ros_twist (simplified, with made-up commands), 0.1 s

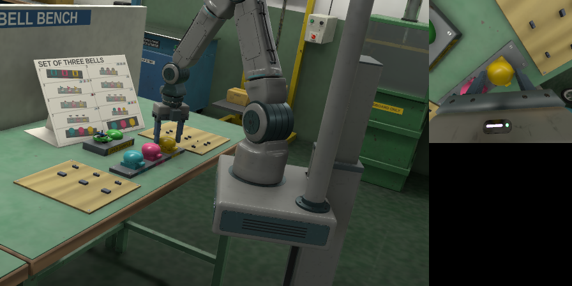R 344 -242 45, 0 0 -100, -85 -52 0, 67. Base. Camera 225 1330 595, -2 -95 -32, -99 -3 15

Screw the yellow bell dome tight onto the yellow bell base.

twist: {linear: {x: 0.000, y: 0.000, z: 0.000}, angular: {x: 0.00, y: 0.00, z: 0.13}}
gripper: {position: 0.067}
cmd_vel: {linear: {x: 0.000, y: 0.000}, angular: {z: 0.00}}
